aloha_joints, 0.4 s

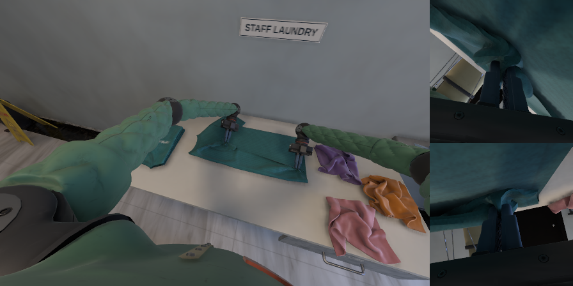R joints 70 34 -105 67 114 -106 33, 717 -291 834, -82 0 -57, -1 -100 1, 4. L joints 70 15 -103 46 116 -110 63, 798 137 831, -82 1 -57, 30 -85 -44, 6. Torso joints 831. Base. Head 16 49. Camera 143 20 1586, 62 18 -76, 28 -96 0
[1.215, 0.266, -1.801, 0.800, 2.027, -1.927, 1.104, 0.05, 1.229, 0.597, -1.828, 1.170, 1.995, -1.853, 0.577, 0.03, 0.831, 0.000, 0.000, 0.000, 0.285, 0.858]

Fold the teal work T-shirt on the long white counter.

[1.239, 0.336, -1.785, 0.952, 2.024, -1.883, 1.182, 0.07, 1.238, 0.632, -1.822, 1.238, 1.985, -1.829, 0.608, 0.01, 0.831, 0.000, 0.000, 0.000, 0.285, 0.858]
